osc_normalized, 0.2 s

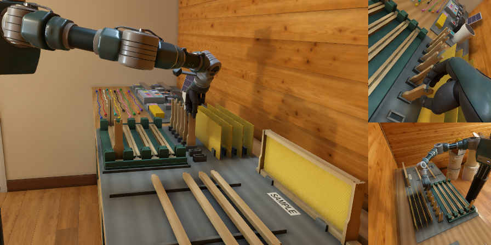R 619 -181 1022, 0 0 -100, 25 97 1, 23, tips 15 27 124, 24 65 126, 6 66 125, -10 40 66, -21 39 59. Base. Camera -58 -1281 1323, 49 84 -25, 87 -50 3

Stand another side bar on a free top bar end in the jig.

[0.003, -0.001, -0.075, 0.000, 0.000, 0.000, 0.68, 0.001, 0.013, 0.000, 0.000, -0.023, 0.000, 0.000, -0.020, 0.000, 0.000, 0.000, 0.000, 0.000, 0.000, 0.000, 0.000, 0.000, 0.000]
